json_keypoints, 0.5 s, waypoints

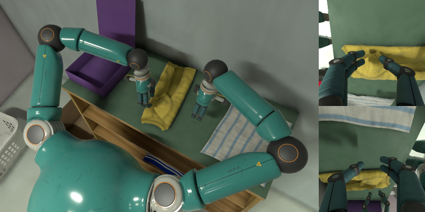R 450 -190 948, -1 13 -99, -100 -2 0, 36, tips 0 -27 145, 12 26 147, -12 26 147. L 440 27 908, 2 -8 -100, 100 7 2, 32, tips 0 25 146, 12 -24 147, -12 -24 147. Base. Camera -59 -319 1758, 47 29 -83, 44 -90 -6
{"right": {"points": [450.6, -205.9, 1067.2, 477.9, -189.9, 948.1, 421.9, -191.0, 948.3], "thumb": [0.0, -26.8, 145.4], "index": [11.5, 26.4, 146.7], "middle": [-11.5, 26.3, 146.9]}, "left": {"points": [436.6, 36.7, 1027.6, 465.5, 28.5, 908.5, 413.5, 24.7, 907.6], "thumb": [0.0, 25.4, 145.6], "index": [11.5, -23.9, 146.6], "middle": [-11.5, -23.9, 146.8]}, "base": [0.0, 0.0, 0.000]}

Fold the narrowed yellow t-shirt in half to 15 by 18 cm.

{"right": {"points": [410.8, -156.9, 1057.1, 443.5, -139.0, 939.4, 385.3, -143.1, 937.1], "thumb": [0.0, -26.9, 145.4], "index": [11.5, 27.5, 146.7], "middle": [-11.5, 27.4, 146.9]}, "left": {"points": [412.9, 45.9, 1037.2, 448.0, 35.6, 919.4, 390.9, 31.3, 916.7], "thumb": [0.0, 27.4, 145.6], "index": [11.5, -26.2, 146.5], "middle": [-11.5, -27.5, 146.8]}, "base": [0.1, -0.2, 0.000]}
